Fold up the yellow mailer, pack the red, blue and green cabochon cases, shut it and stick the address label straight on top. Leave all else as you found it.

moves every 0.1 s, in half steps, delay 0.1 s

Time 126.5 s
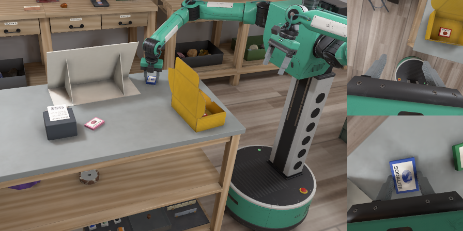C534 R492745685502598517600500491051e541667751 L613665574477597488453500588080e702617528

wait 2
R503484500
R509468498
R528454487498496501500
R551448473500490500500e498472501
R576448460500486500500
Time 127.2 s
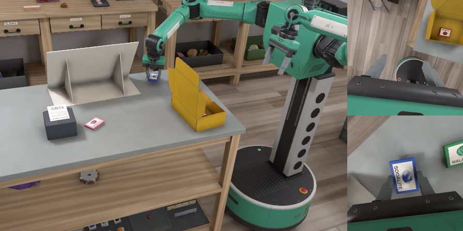C534 R496739683501599517600500493051e541665752 L613665574477597488453500588080e702617528

R595454449500484500500
R606456443500484500500
R607458441500482497500
R606458443500482497500
R603460442500482500500
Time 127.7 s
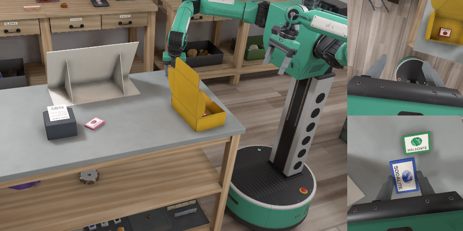C534 R522727669498598517600500508051e540659751 L613665574477597488453500588080e702618528

R597464432500482500500e490482438
R585472421499482498500e490484425
R564484408499480498500e491492406
R549494394500478500500
R536500384500478500500
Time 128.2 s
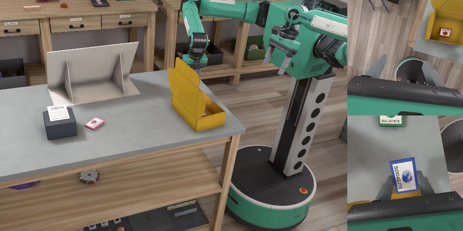C534 R544720648495598517597500526051e538655734 L613665574477597488453500588080e702617528

R531504378500478500500
R528504378500478500500
R527504386497480500500
R521502410497484500500
R512502443498488501500
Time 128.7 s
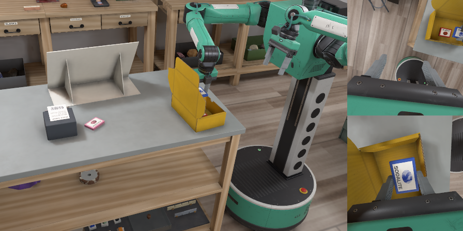C534 R552722617493598516590499544051e542657702 L613665573477597488453500588080e702617528

R504500473
hold
R500498503
hold
hold
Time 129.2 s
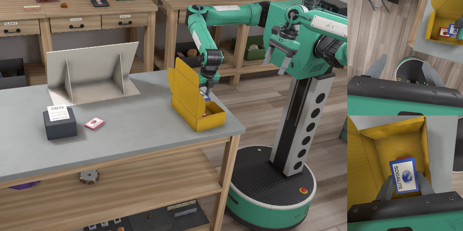C534 R553722611492598515588500547051e544657694 L613665574477597488453500588080e702617528

hold
hold
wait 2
R501512504
R501528504
R500552503
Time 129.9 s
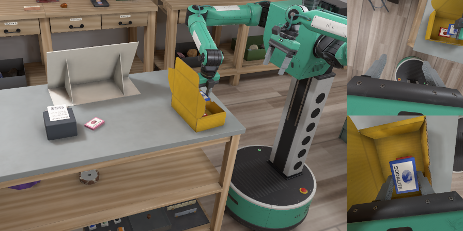C534 R553724611492598516588500547051e544659694 L613665574477597488453500588080e702617528

R501568502
R503568503
R501556504
R500536503
R501522502
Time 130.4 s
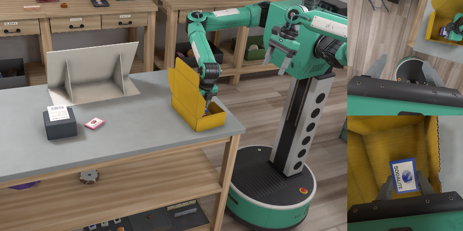C534 R552739611492598516588500547051e545666693 L613665573477597488453500588080e702617528

hold
R501502504
hold
hold
R500500503500500500522
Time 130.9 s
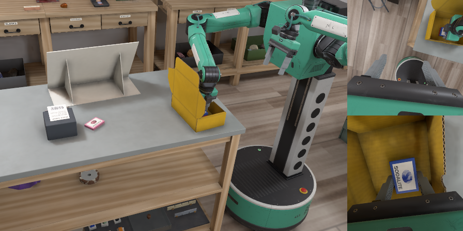C534 R553742611492598516588500547051e545668693 L613665574477597488453500588080e702617528

hold
hold
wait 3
R500494503
R500480503
R501460504
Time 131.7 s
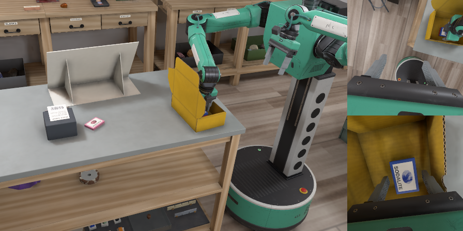C534 R552742611492598516588500547073e545668693 L613665574477597488453500588080e702617528

R499434508500498500500
R498418517499494498500
R491430539500484500500
R483454564500474500500
R474480590500466500500
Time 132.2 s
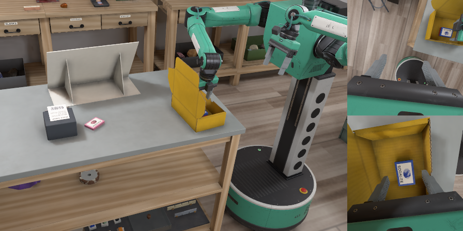C534 R551726615491598515585500553073e543659698 L614665573477597488453500588080e702617528

R469498609500458500500e479486612
R468508621502454499500e485490619
R466512622502452499500e492496627 Le497500500
R466512622502452499500
R465512623502452499500
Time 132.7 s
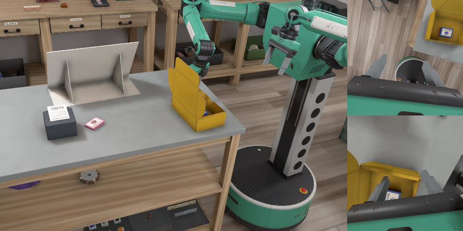C534 R543726643486598510559501581073e538656728 L613665574477597488453500588080e702618528

R466514622502452499500
R466510622500452500500
R468512621502454499500
R470512614502456499500
R478508589500464500500e542496590
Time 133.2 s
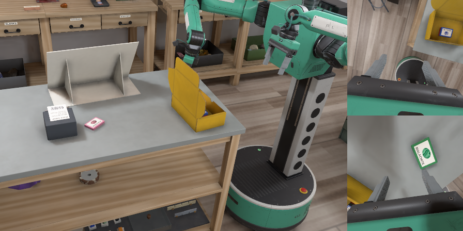C534 R534729675483598503518500598073e544657764 L613665574477597488453500588080e702617528

R486504558500476500500e529494557
R493500529e515502527
Re503504503
hold
hold
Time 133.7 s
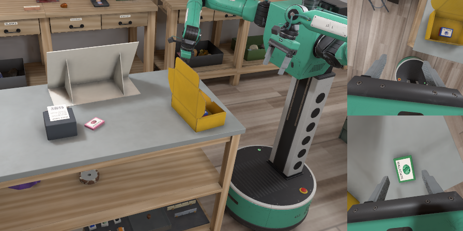C534 R530731689483598499499500600073e551657779 L613665574477597488453500588080e702617528

hold
R501498502500498500500
R501512502
R501536502500498500500
R501552502500496500500
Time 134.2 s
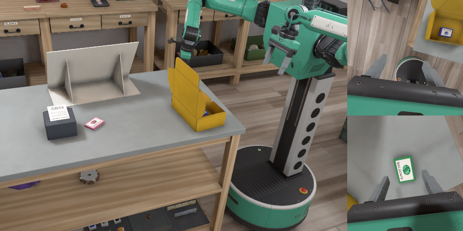C534 R530734689483599500498500600073e551658778 L613665574477597488453500588080e702617528

R498556501
R498548501
R500534500
R500518500
R503506500
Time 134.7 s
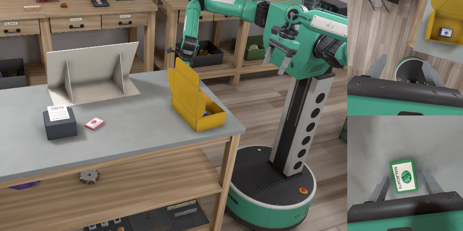C534 R529745689483599499497500600073e550663777 L613665574477597488453500588080e702617528

hold
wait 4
R502498499
hold
hold
hold
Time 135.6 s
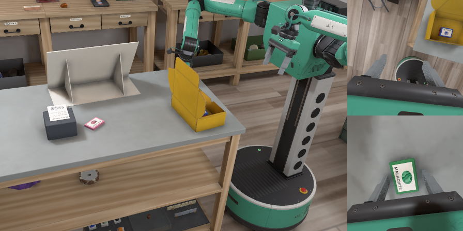C534 R529745688483599499497500600073e550663776 L613665574477597488453500588080e702617528

R503498500500500500460
R503498500500500500460
R501498502500500500460
R501498502500500500490
R501498502500500500490
R503498500500500500490
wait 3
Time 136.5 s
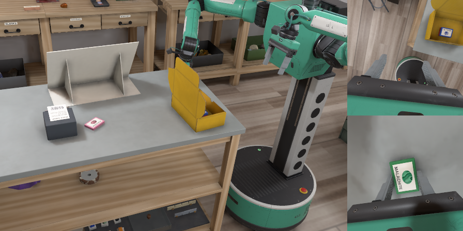C534 R529745688483599499497500600051e550663776 L613665574477597488453500588080e702617528

hold
R502482499
R504466492501502502500
R511450470501512502500e484480472
R518440443500524500500e471476446
R525438414500536500500e462478414
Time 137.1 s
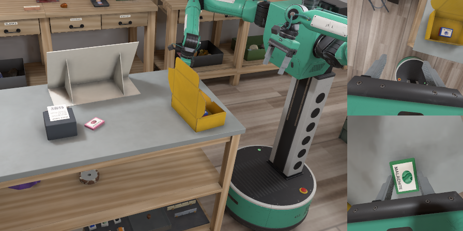C534 R531738684482598501503500600051e549661774 L613664574477597488453500588080e702617528

R531442393500542500500e457480390
R534444385500546500500e461482376
R536444384498548501500e469478367
R539458384498548501500e479482369
R539470381498548501500e488488361
